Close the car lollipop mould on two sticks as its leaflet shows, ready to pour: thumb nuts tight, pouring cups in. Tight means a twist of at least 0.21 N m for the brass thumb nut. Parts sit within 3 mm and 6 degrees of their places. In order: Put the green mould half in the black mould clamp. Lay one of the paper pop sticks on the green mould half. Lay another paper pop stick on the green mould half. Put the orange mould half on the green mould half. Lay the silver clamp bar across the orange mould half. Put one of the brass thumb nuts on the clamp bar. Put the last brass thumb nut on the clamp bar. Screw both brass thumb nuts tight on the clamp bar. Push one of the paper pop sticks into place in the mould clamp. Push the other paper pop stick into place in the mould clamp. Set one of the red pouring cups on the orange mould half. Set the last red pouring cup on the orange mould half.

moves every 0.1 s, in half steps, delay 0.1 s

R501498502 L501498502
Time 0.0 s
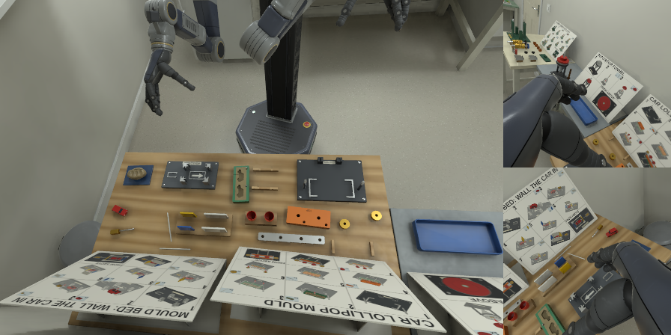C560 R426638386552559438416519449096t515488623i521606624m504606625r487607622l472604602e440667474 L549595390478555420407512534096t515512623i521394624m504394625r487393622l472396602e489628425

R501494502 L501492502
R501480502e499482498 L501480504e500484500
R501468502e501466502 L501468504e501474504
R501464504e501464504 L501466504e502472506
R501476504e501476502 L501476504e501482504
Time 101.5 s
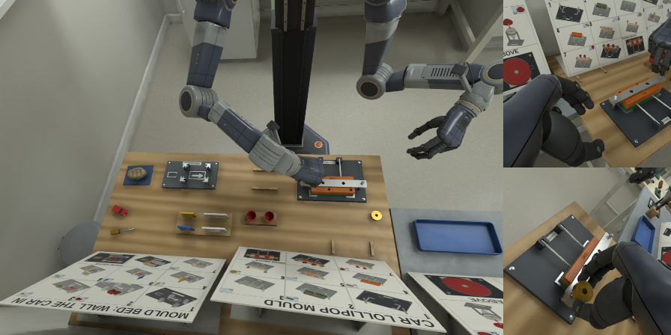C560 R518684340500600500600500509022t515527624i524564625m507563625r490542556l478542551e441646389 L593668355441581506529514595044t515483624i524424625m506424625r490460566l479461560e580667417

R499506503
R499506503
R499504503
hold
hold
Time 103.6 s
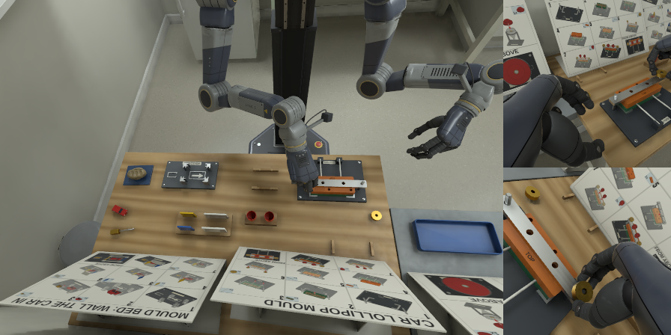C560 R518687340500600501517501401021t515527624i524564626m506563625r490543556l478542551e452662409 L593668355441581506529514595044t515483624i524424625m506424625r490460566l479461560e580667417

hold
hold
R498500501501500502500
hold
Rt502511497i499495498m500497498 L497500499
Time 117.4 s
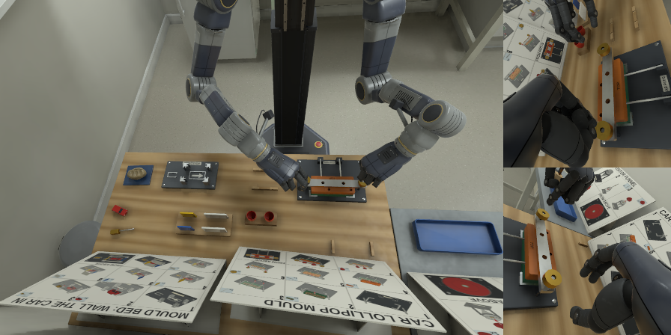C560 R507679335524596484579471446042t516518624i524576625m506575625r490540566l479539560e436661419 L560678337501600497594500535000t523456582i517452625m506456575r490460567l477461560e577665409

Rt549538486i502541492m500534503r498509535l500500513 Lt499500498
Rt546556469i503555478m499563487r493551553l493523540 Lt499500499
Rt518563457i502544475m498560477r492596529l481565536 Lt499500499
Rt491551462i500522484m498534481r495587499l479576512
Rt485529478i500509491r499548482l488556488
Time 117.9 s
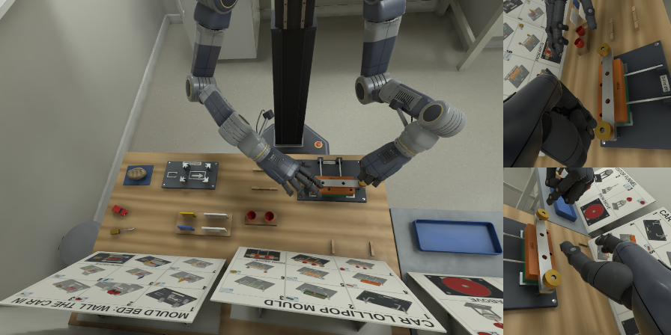C560 R507679335524596484579471446035t567592582i527638602m505646609r482625613l462597603e436661419 L560678337501600497594500535000t521456581i517453624m506456575r490460566l478461560e577665409

Rt493509492i499500501m499500500l498518491
Rt498494506i493478518m499482511r501494504l501504497
Rt495479513i490446529m500430513r502456517l503480511
Rt484466513i493421521m502404480r505414497l510443508
Rt472457502i498433506m502426457r506417459l516427478
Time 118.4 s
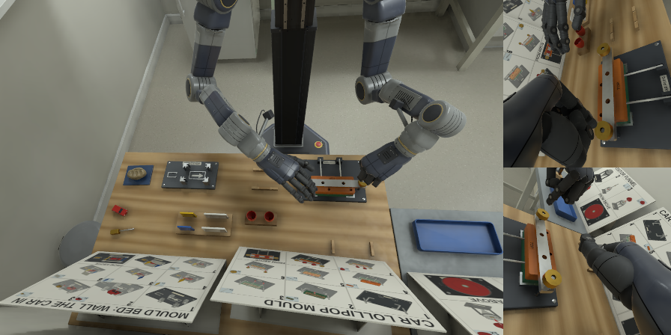C560 R507679335524596484579471446000t551583588i517589628m503575619r484587620l464591604e436661419 L560678337501600497594500535000t521456580i517453624m506456575r490460566l478461560e577665409

Rt472463494m503469456r506453447l513448457
Rt481476495i500486497m501494479l509482463
Rt490489496i501493498
Rt496498498i500495498m500499498r500500497l501500495
R507502502t497498498i500498499 L504502499497496505500
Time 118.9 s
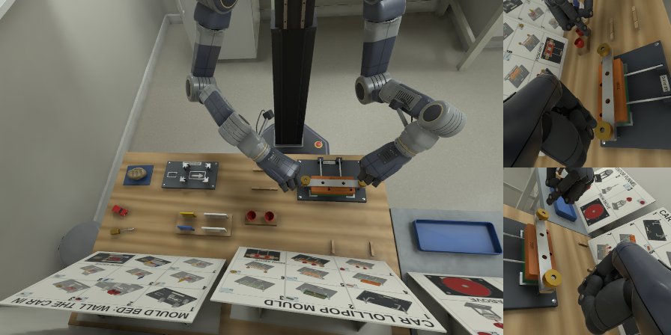C560 R507679335524596484579471446000t523545582i517548624m506544575r490540567l477539561e436661419 L560678337501600497594500535000t521456580i517453624m506456575r490460566l478461560e577665409

R515508501i500499500 L512508492494490515500
R521520501 L522516482490484527500
R523534501 L528524476487478536500
R520536502i500501500 L525532479488480533500
R510528505 L514538491494488519500
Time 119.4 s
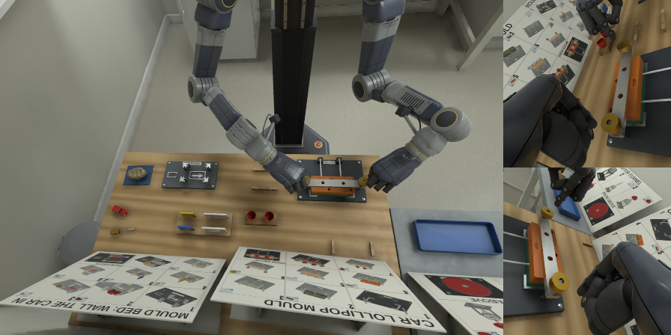C560 R513685335524596484579471446000t521544581i518547624m506543575r490541566l478539559e439662419 L564683332477597487584526547000t521456580i517453624m506456575r490460566l478461560e575667414

R499516511498502501500 L503532501498496507500
R492506520 L495516510
R495500531500500500500 L487504513
R506500538e513510532 L479500507
R516500537i499503501 L472498509500500500500
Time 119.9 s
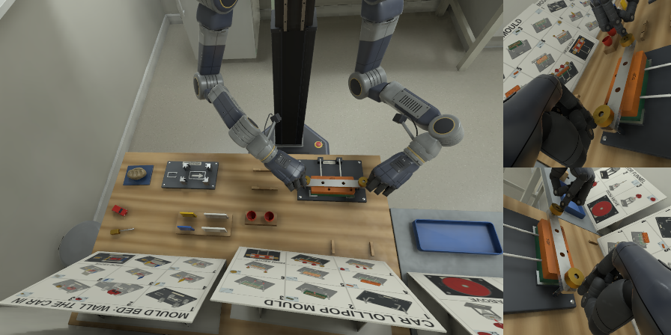C560 R512687340524596483578471445000t521544581i517547624m506543575r490541566l478539559e442665427 L563688332475596485582529549000t521456580i517454624m506456575r490460566l478461560e574668417

R528500533i499504502 L469498521
R531498524i499504502 L473500534
R532498513 L482500542
R528498497i499506502 L494500540
R522500482 L507500534i501506498
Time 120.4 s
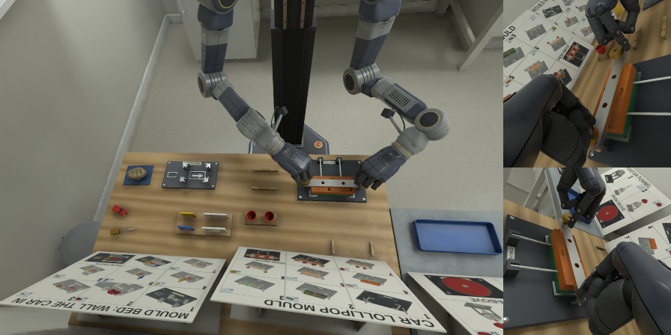C560 R518688345524596484579471445000t521544580i518543623m506543575r490541566l478539559e445666429 L557687339475596485583529548000t521456580i517450625m506456575r490460566l478461560e571669423

R510498472 L515502520
R496498468 L521502508i500499500
R482498464 L525500494i500498501
R463498459i499506502 L525498481i500498501
R456500468i499503501 L518498473
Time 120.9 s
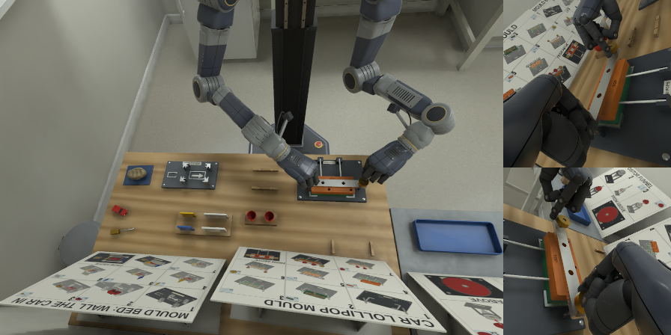C560 R519688337524596484579471446000t521544580i517553626m506543575r490541566l478539559e441663419 L564688340474596486582529548000t521456580i518455624m506456575r490460566l478461560e571669423

R460500488i500499500 L510496472i499497501
R471496507i500497499 L501496472
R483496520i501496499 L492498475
R495500529i501496499 L482498483
R505502534 L472498492i498493503
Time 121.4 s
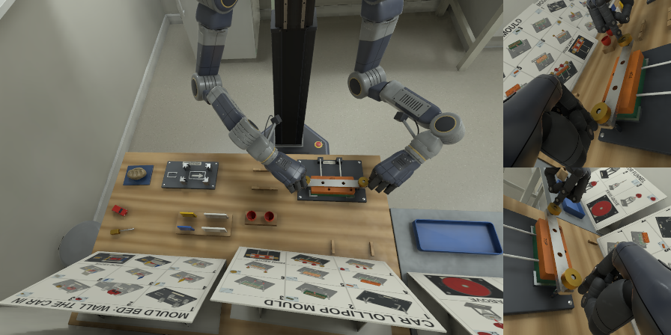C560 R512687338524596483578471445000t521544580i517550625m506543575r490541566l478539559e440664423 L565688333475596485582529549000t521456580i518457623m506456575r490460566l478461560e574668418

R514500537e515510527 L468498504i498492503
R529500537 L466500519i498492503
R532498525 L471500535i499495501
R531498511 L480500542
R528500497i499505502 L492502540
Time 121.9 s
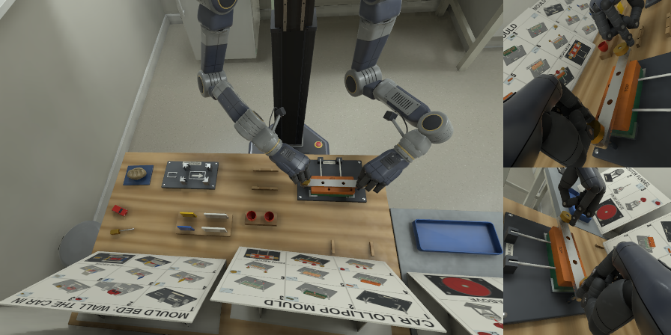C560 R516688345524596483578471445000t521544580i518543623m506543575r490541566l478539559e444666430 L558687336475596485583529548000t521456580i516446626m506456575r490460566l478461560e572669421

R520500483i499506502 L504502532i500502499
R508500474i498507502 L515500520i500501500
R498500467 L521500508i500501500
R481500462 L525500494
R463498459i499506502 L525500481
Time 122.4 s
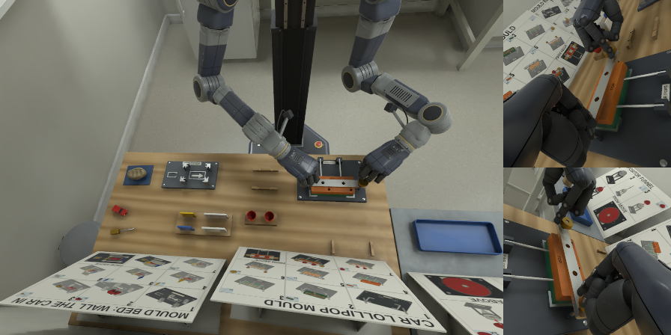C560 R521688340524596484579471446000t521544580i517551625m506543575r490541566l478539559e441664420 L562688342474596485583529548000t521456580i517452625m506456575r490460566l478461560e570669425

R456500470i499503501 L522498470
R461500490i500499500 L510498467
R473498507i500497499 L501498472i499495502
R483498520i501495499 L490498476i499494502
R495500531 L480498483i499493502
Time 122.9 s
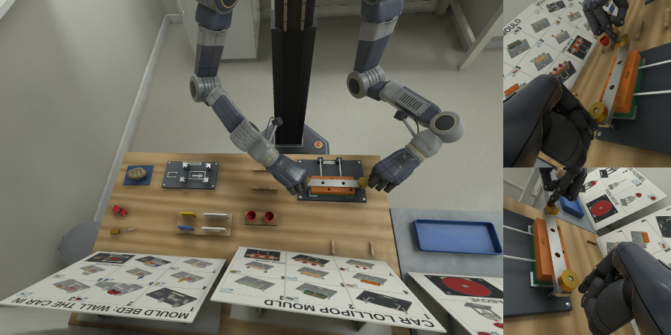C560 R513688336524596483578471445000t521544580i517551625m506543575r490541566l478539559e439663421 L566688335475596486582529549000t521456580i518457623m506456575r490460566l478461560e573668419

R506500536 L472498492
R514500537i500499500 L468498504i498491503
R527500537e512506517 L466498519i498491503
R531498524i499503501 L469500535
R528498510i499505502 L480500542i500499500
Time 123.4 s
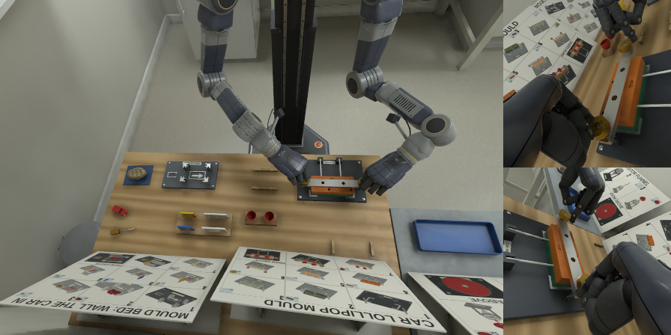C560 R516688344524596483578471445000t521544580i518543623m506543575r490541566l478539559e444666429 L559688335475596485583529548000t521456580i516445627m506456575r490460566l478461560e572669421

R526500496i499507502 L492502539i500501500
R520502483i499508503 L504502530i500502500
R510500472i499506502 L513500521i500503499
R498498467i499506502 L521500508i501504499
R481498462i498507502 L525500494i501503499
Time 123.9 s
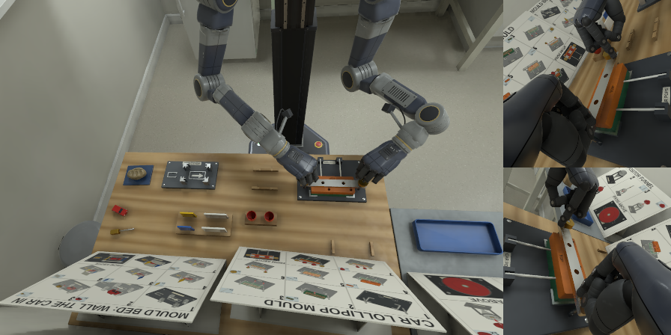C560 R521688342524596485579471446000t521544580i517549625m506543575r490541566l478539559e442664422 L561688342475596485582529549000t521456580i517450625m506456575r490460566l478461560e570669426

R466500461i499504501 L525500481i500502499
R462500475i499502500 L522498472i500501500
R465500490i500499500 L515498468i499499501
R477498499i500497499 L503498470
R490498501 L491498473i499495502
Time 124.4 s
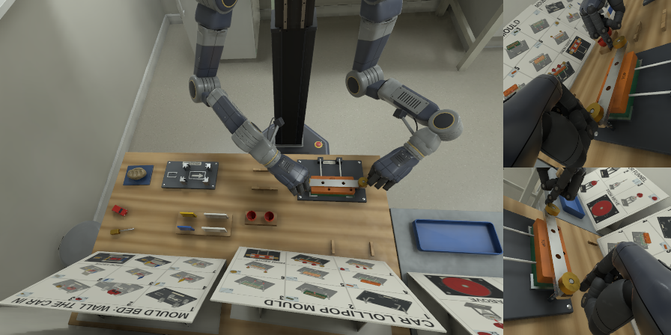C560 R513688336524596483578471445000t521544580i516555626m506543575r490541566l478539559e439663420 L566688336475596486582529548000t521456580i518458622m506456575r490460566l478461560e572668420

Ri501494498 L486498482i498492503
Ri501496499 Li498492503
Ri501496499 Li499494502
Li499494502
Ri499500500
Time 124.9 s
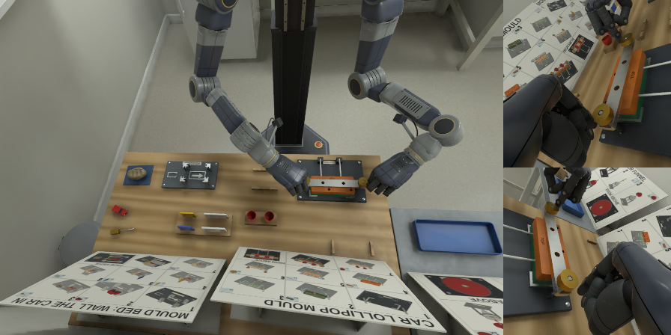C560 R513688335524596483579471445000t521544580i518547624m506543575r490541566l478539559e439663420 L565688333475596485582529548000t521456580i517453624m506456575r490460566l478461560e573668417

Ri499501500
Ri500501500 Li499496501
hold
hold
R494498515 L484498503
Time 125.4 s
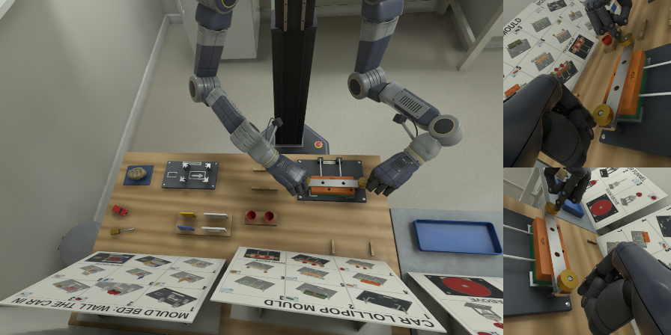C560 R513688335524596483579471445000t521544580i517548624m506543575r490541566l478539559e439663420 L564688333475596485582529548000t521456580i517452625m506456575r490460566l478461560e573668417

R492498526 L474498504
R499500534 L468498513
R511500539i499503501 L471498522
R523500537 L476500535
R531498530i499504502 L487500542
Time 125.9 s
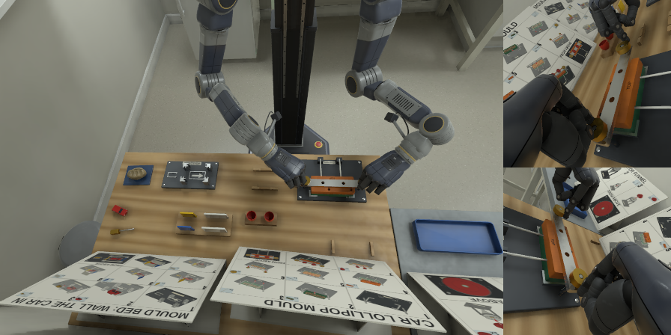C560 R513688343524596483578471445000t521544580i518545623m506543575r490541566l478539559e444666429 L558688336475596485583529548000t521456580i516448626m506456575r490460566l478461560e571669422

R532498515i499504502 L500500538i500501500
R532500502i499503501 L511500528i500501500
R523502488i499505502 L519502513i500502499
R513502477i499504501 L525500500
R501500470i499504501 L527500487
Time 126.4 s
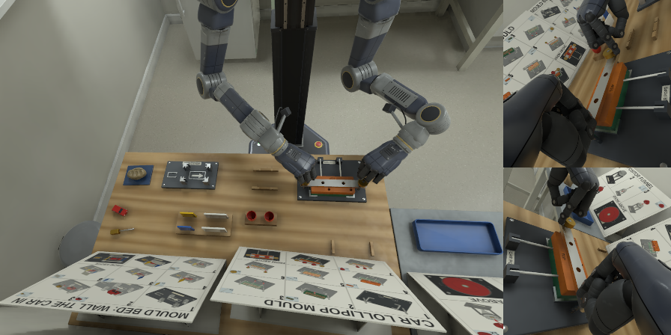C560 R520688344524596484579471446000t521544580i518543623m506543575r490541566l478539559e444666427 L561688342475596485582529548000t521456580i517453624m506456575r490460566l478461560e569669426

R488500464i499507502e477484463 L524500477
R472500461i499506502 L518500471i500498501
R463500466i499506502 L508498468i499495502
R463500483i499500500 L495496472
R468498498i500497499 L483498480i499496501
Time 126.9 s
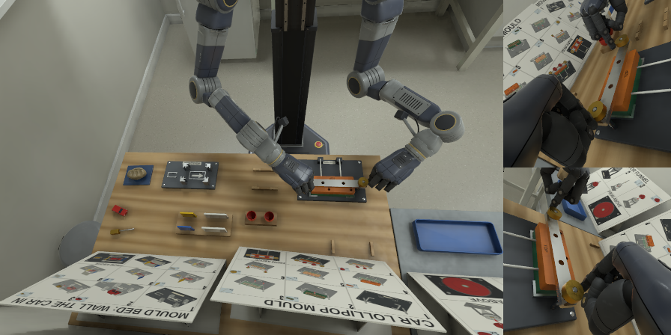C560 R515688335524596484579471445000t521544580i516555626m506543575r490541566l478539559e439662419 L566688334475596486582529549000t521456580i518456623m506456575r490460566l478461560e573668418

R482496504i501494498 L474498492i499495502
R495498504 L471498501
Ri501496499 L468498513
Ri501496499 L464500526i499494502
L469500540
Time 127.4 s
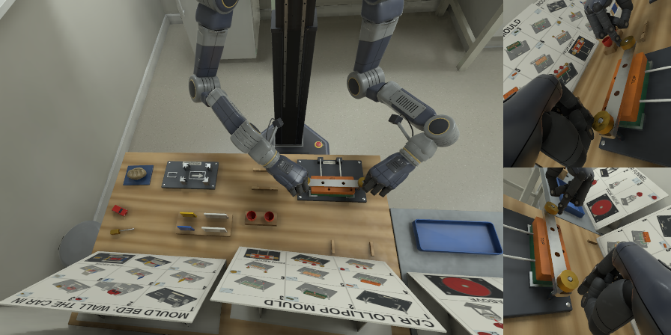C560 R513689335524596484579471445000t521544580i517548625m506543575r490541566l478539559e438663420 L561688333475596485582529549000t521456580i516448626m506456575r490460566l478461560e572668418

Ri499500500 L481500546i500501500
Ri499502501 L497500541i501505499
L509500528i501504499
L519500513i501504499
L525500500
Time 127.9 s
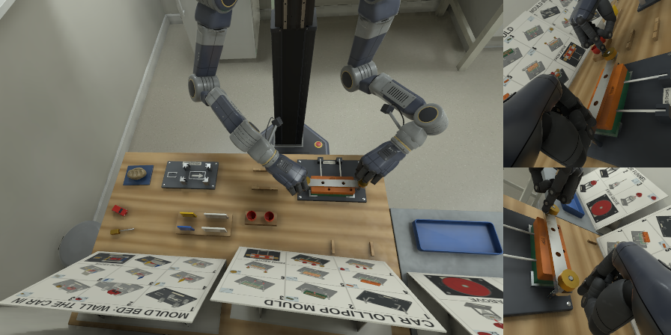C560 R513688336524596483579471445000t521544580i517548625m506543575r490541566l478539559e438663420 L559688342475596485583529548000t521456580i517450625m506456575r490460566l478461560e569669427

L528500489
L527498479
L523498467
L512500465
L496500470i498495502
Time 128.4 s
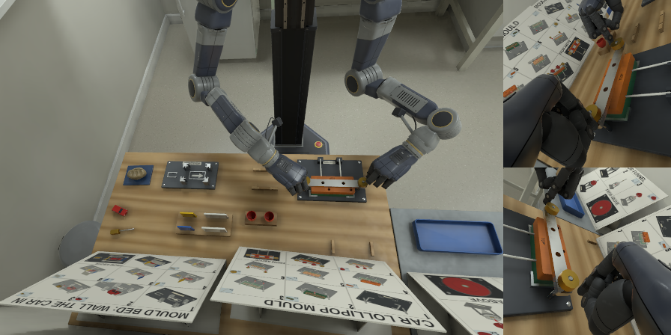C560 R513688336524596483579471445000t521544580i517548624m506543575r490541566l478539559e438662420 L566688337475596486582529548000t521456580i518457623m506456575r490460566l478461560e572668421

L486498477
L486498488i498493502
hold
L494498502
R499498503 Li498494502
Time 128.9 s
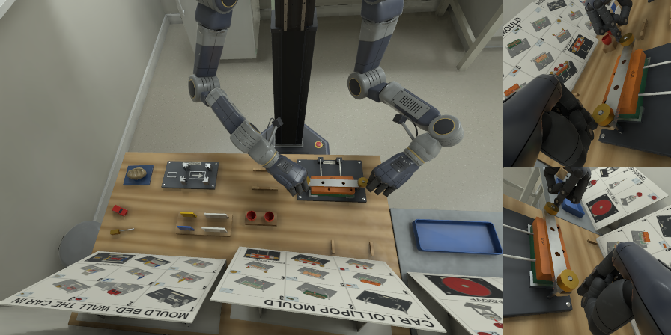C560 R513688335524596483579471445000t521544580i517548624m506543575r490541566l478539559e438663420 L565689333475596485582529549000t521456580i518455623m506456575r490460566l478461560e573668417

R497498505 L492498502
R494498513 L484498503i498494502
R493500523 L474498504i498493502
R500500534 L468498513
R509498539 L468500525i499497501
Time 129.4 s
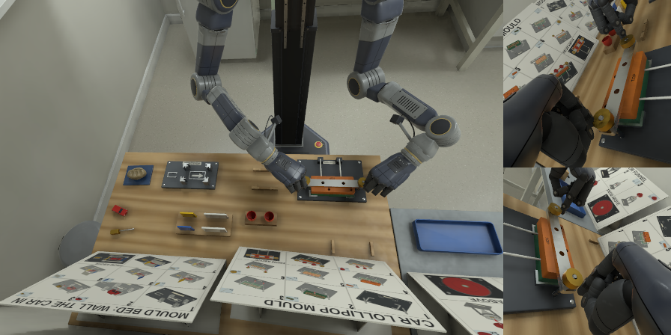C560 R512688339524596483578471445000t521544580i517547624m506543575r490541566l478539559e440664426 L561688333475596485582529549000t521456580i516446626m506456575r490460566l478461560e572668419

R521498537 L476500535i499499500
R531498532 L486500540
R533500517 L499500536i500501500
R532500500 L511500526i500504499
R523502486 L519500513i501505499
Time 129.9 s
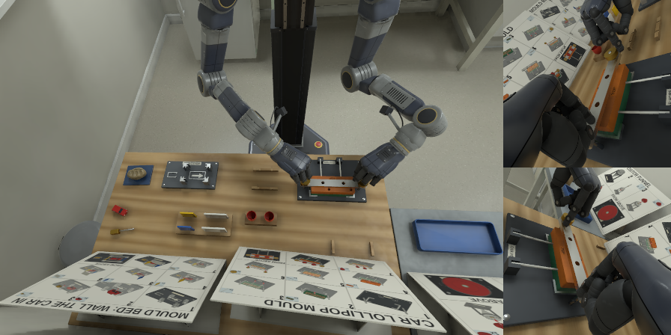C560 R518688345524596484579471445000t521544580i518544623m506543575r490541566l478539559e444666428 L558688342475596485582529548000t521456580i516446626m506456575r490460566l478461560e569669427

R513500477 L525500500i501506498
R501500470i499505502 L527500487
R489498466 L527500479
R472498461i499507502 L529500480
R460500461 L523496488
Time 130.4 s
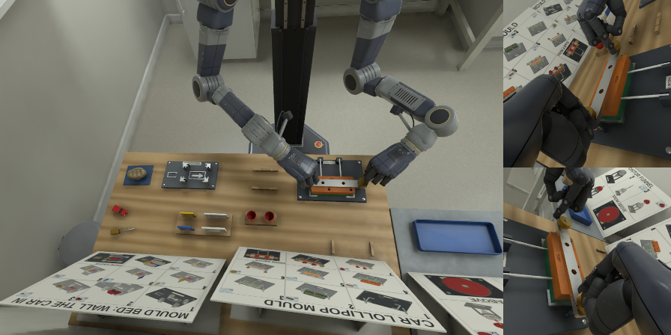C560 R520688338524596484579471446000t521544580i516555627m506543575r490541566l478539559e441663420 L566689339474596485582529548000t521456580i517453624m506456575r490460566l478461560e572669422

R462500479i500496499 L512478498
R468498498 L506458504
R483496506i501496499 L502456508
L501466504
L500482500
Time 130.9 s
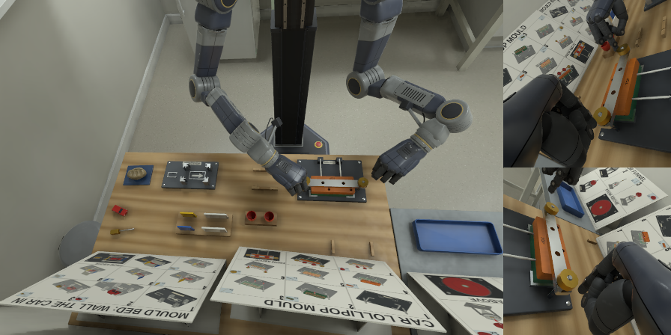C560 R513688336524596483578471445000t521544580i517550625m506543575r490541566l478539559e439663421 L568681339475596485583529548000t521456580i517453624m506456575r490460566l478461560e573668419

hold
hold
hold
R494498515e497502509
R494500525
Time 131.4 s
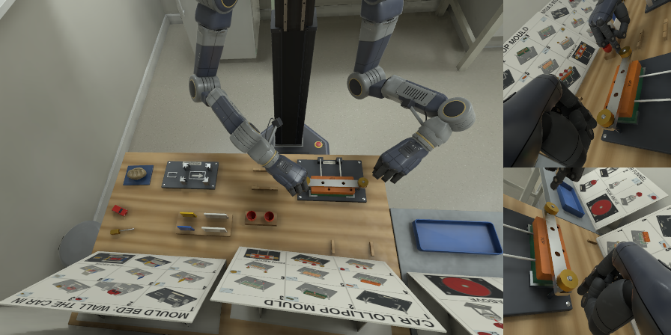C560 R513688336524596483579471445000t521544580i517548625m506543575r490541566l478539559e439663420 L568680339475596485583529548000t521456580i517453624m506456575r490460566l478461560e573668418

R500500534
R508500537
R509500539
R503496535
R495478518
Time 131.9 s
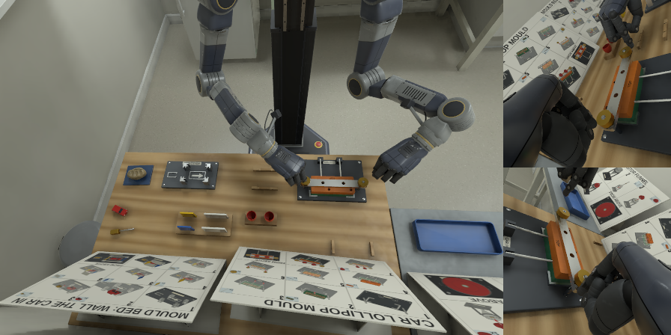C560 R513688344524596483578471445000t521544580i518548625m506543575r490541566l478539559e443666430 L568680339475596485583529548000t521456580i517453624m506456575r490460566l478461560e573668418

R497462509 L501500502
R497460503
R498468501
R499482503
hold
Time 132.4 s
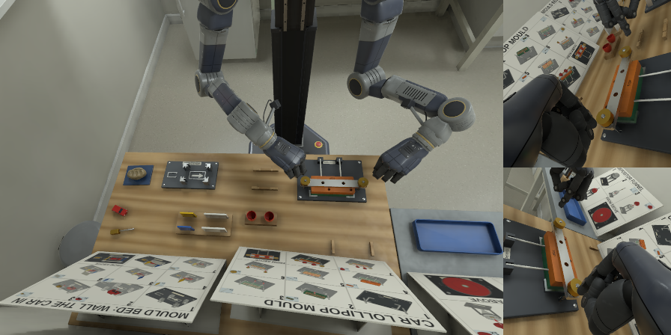C560 R512680345524596483579471445000t521544580i518548625m506543575r490541566l478539559e442666429 L568680339475596485583529548000t521456580i517453624m506456575r490460566l478461560e573668418

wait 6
R501500502
hold
hold
hold
Lt500499502i500496501
Lt499502517i499482504m500499511
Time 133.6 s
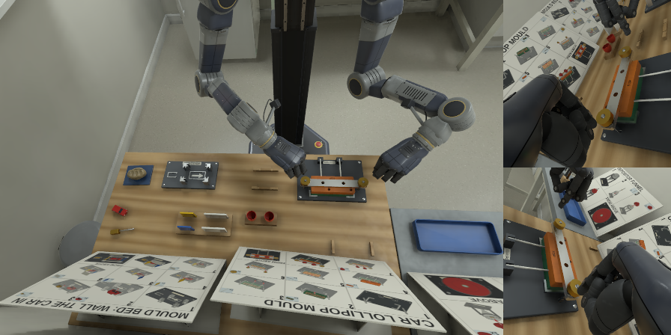C560 R512680346524596483579471445000t521544580i518548625m506543575r490541566l478539559e442666429 L568680339475596485583529548000t521456580i517453624m506456575r490460566l478461560e573668418

Lt496519538i500465505m499486535
Lt495542540i502452500m499463546l501500499
Lt495551524i507461496m501443536
Lt498536506i504479496m501452515
Lt499517498i504491497
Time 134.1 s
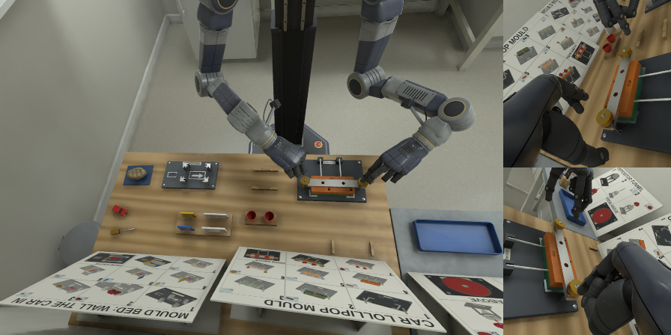C560 R512680346524596483579471445000t521544580i518548625m506543575r490541566l478539559e442666429 L568680339475596485583529548091t515506625i522397625m506403626r490460566l478461559e573668418

Lt500507498m500490499
hold
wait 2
Rt500500502i499503501
Rt499498518i499517504m499501511
Rt497481538i501532504m499514534
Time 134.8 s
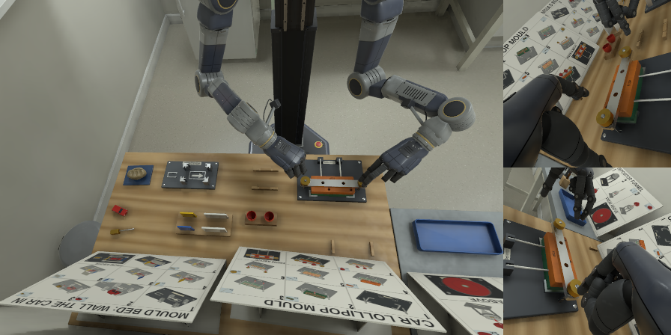C560 R512680346524596483579471445000t521544582i517550625m506543575r490541566l478539559e442666429 L568680339475596485583529548096t515512623i523399626m506394625r490460566l478461559e573668418

Rt496458540i504543501m499537546
Rt496449523i506540496m501557536l501500500
Ri503526496m501542516
Rt499483498i504514496m501526502
Rt500493498i502507498m501512499
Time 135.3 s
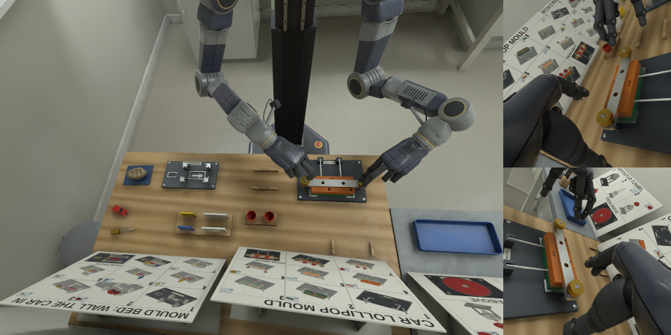C560 R512680346524596483579471445087t515494625i521599626m506595626r490541566l478539559e442666429 L568680339475596485583529548096t515512623i523399626m506394625r490460566l478461559e573668418

hold
Rm500503500
Rt500504501i500498501m500498500 Lt500498501i501499500m500502500
R500500500501492502500t500515501i500490501m500489500 L496498501502488499500t500490502i501507500m500510500
R503500497500482506500t500517501i500489501m500488500 L494500502504468499500t500488502i500509500m500512500
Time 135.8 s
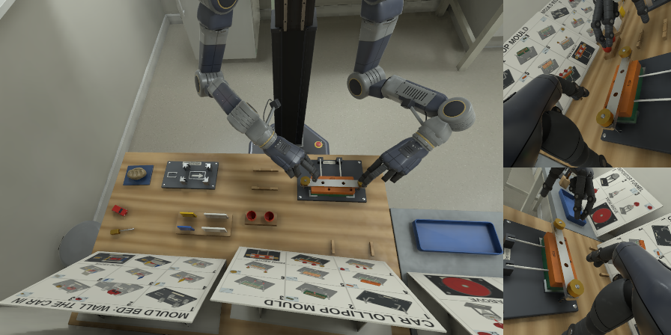C560 R512680346524596483579471445096t515489623i523605624m506606625r490541566l479539559e442666429 L568680339475596485583529548096t515512623i523399626m506394625r490460566l478461559e573668418

R503500497501476508500t499513500i500488500m500488500 L492500501508454499500t500487501i500509499m500512500
R505500496501472508500t499513500i500489500m500488500 L489500499510448499500i500508499m500512500
R506502494501468508500t500514500i500489500m500488500 L489500499510444499500i500510500m500512500
R506500494501464510500t500513500i500489500m500488500 L489502499512438498500t500497498i500512500m500512500
R507500496502462512500t500504500i500489500m500488500e481456428 L487502500512434498500t500492499i500512500m500512500
